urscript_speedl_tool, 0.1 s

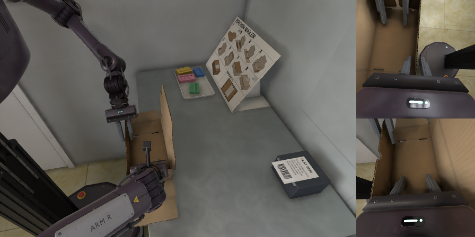R -115 638 405, -13 70 70, 98 -1 19, 56. L -213 620 516, 14 82 -55, -98 4 -20, 23. Base. Camera 1456, -2 71 71, 100 2 0

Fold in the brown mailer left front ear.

speedl(in_tool([0.000, 0.000, 0.000, 0.00, 0.00, 0.00]), a=5) # right
rq_move(124) # right
speedl(in_tool([-0.002, 0.005, -0.011, 0.00, 0.00, 0.00]), a=5) # left
rq_move(201) # left
set_base([0.000, 0.000, 0.00])
